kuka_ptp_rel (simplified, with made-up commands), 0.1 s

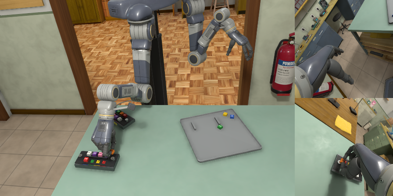R joints 65 29 5 90 2 -83 -6, 286 -659 64, 0 0 -100, 45 -89 0, 5, tips 18 32 107, 18 59 108, 6 45 63, -10 42 56, -22 41 51. L joints -23 12 26 138 -3 -111 -6, 371 200 138, 0 0 -100, -100 0 0, 96, tips 15 12 123, 21 -106 124, 4 -106 125, -13 -107 122, -28 -104 102. Torso joints 557. Base. Camera 940 -1014 775, -62 56 -55, 72 68 -12

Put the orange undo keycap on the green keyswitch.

R: PTP_REL {A1 3.26, A2 1.78, A3 -0.07, A4 -3.53, A5 2.43, A6 0.95, A7 -4.37}
R: GRIP(0.0)
L: PTP_REL {A1 0.02, A2 -0.07, A3 0.04, A4 -0.03, A5 0.07, A6 0.09, A7 0.00}
